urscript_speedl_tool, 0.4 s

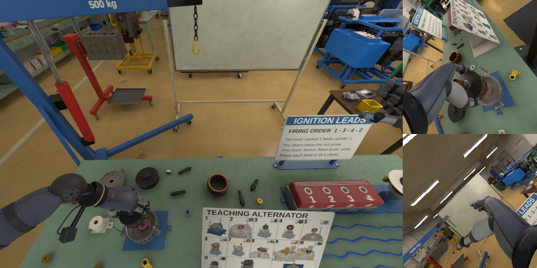R 394 202 301, -66 -6 75, 74 -25 62, 96, tips 15 -12 123, 21 106 124, 4 106 125, -13 107 122, -28 104 102. L -245 586 184, -10 100 -1, -98 -10 -19, 73, tips 16 -10 125, 24 -98 126, 6 -98 125, -10 -42 56, -22 -41 51. Base. Camera 1603, 0 72 69, 100 0 0

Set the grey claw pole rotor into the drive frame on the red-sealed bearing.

speedl(in_tool([0.000, 0.000, 0.000, 0.00, 0.00, 0.00]), a=5) # right
rq_move(0) # right
set_thumb([0.000, 0.000, 0.000]) # right
set_index([0.000, 0.000, 0.000]) # right
set_middle([0.000, 0.000, 0.000]) # right
set_ring([0.000, 0.000, 0.000]) # right
set_little([0.000, 0.000, 0.000]) # right
speedl(in_tool([0.002, -0.009, 0.096, 0.00, 0.00, 0.00]), a=5) # left
rq_move(101) # left
set_thumb([0.000, 0.000, 0.000]) # left
set_index([0.000, 0.000, 0.000]) # left
set_middle([0.000, 0.000, 0.000]) # left
set_ring([0.000, 0.000, 0.000]) # left
set_little([0.000, 0.000, 0.000]) # left
set_base([0.000, 0.000, 0.000])
